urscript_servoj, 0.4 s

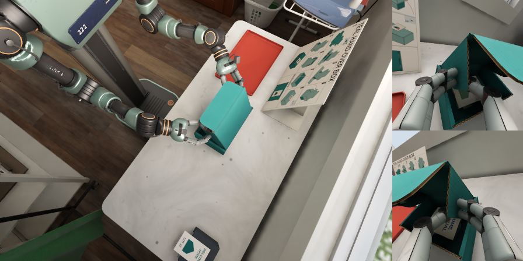R joints -2 -6 104 34 -43 64, 599 -110 143, 84 42 -36, 34 -90 -27, 1, tips 0 -11 146, 12 7 145, -12 7 145. L joints 4 -2 100 39 -51 64, 614 105 146, 75 -51 -41, -42 -86 29, 1, tips 0 10 146, 12 -8 146, -12 -9 147. Torso joints 702. Base. Camera 683 -278 853, -18 22 -96, 86 51 -4
servoj([-0.0353, -0.1086, 1.8118, 0.5921, -0.7467, 1.1145]) # right
rq_move(253) # right
set_thumb([0.000, -0.011, 0.146]) # right
set_index([0.012, 0.007, 0.145]) # right
set_middle([-0.012, 0.007, 0.145]) # right
servoj([0.0766, -0.0425, 1.7400, 0.6848, -0.8950, 1.1100]) # left
rq_move(252) # left
set_thumb([0.000, 0.010, 0.146]) # left
set_index([0.012, -0.008, 0.146]) # left
set_middle([-0.012, -0.009, 0.147]) # left
set_torso([0.702])
set_base([0.000, 0.000, 0.0000])

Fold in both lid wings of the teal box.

servoj([-0.0921, -0.0662, 1.6976, 0.9618, -0.5462, 0.6036]) # right
rq_move(255) # right
set_thumb([0.000, 0.009, 0.136]) # right
set_index([0.012, -0.004, 0.141]) # right
set_middle([-0.012, -0.008, 0.140]) # right
servoj([-0.0085, 0.0014, 1.6099, 1.1363, -0.6510, 0.4857]) # left
rq_move(255) # left
set_thumb([0.000, 0.004, 0.143]) # left
set_index([0.012, -0.004, 0.144]) # left
set_middle([-0.012, -0.003, 0.145]) # left
set_base([0.000, 0.000, 0.0002])
